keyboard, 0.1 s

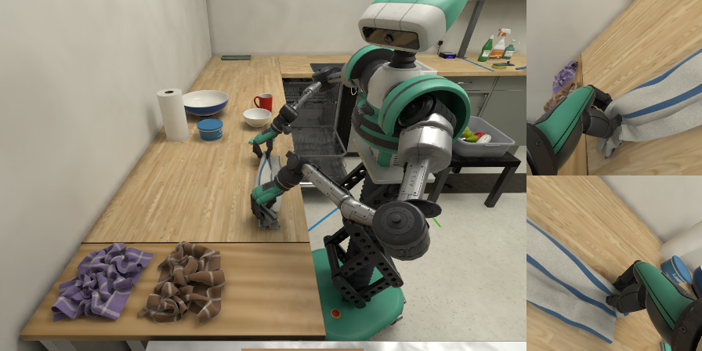R -7 625 1032, -1 100 0, -100 -1 -5, 0, tips 15 35 125, 20 50 125, 3 49 126, -12 47 122, -28 84 109. L -7 627 690, -2 100 0, 100 2 0, 0, tips 20 -44 121, 22 -59 124, 6 -49 126, -13 -49 122, -27 -51 109. Base. Camera 1557, -1 57 82, 100 1 0

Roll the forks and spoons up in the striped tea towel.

R> r3 L> r3
